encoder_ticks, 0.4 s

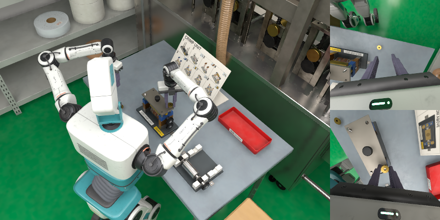R joints 120 16 -107 88 -61 84 23, 454 -45 179, 0 0 -100, 68 -73 0, 29. L joints 129 62 -111 110 111 -97 48, 400 305 192, 0 0 -100, -4 100 0, 49. Torso joints 338. Base. Camera -440 -624 1422, 53 36 -77, 57 -82 0
3414,2235,829,3050,1354,3005,2309,29,3516,2756,781,3304,3312,950,2598,49,338,0,0,2048

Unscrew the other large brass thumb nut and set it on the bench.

3362,2248,900,3051,1298,3053,1748,0,3517,2756,781,3303,3313,949,2598,49,337,0,0,2048
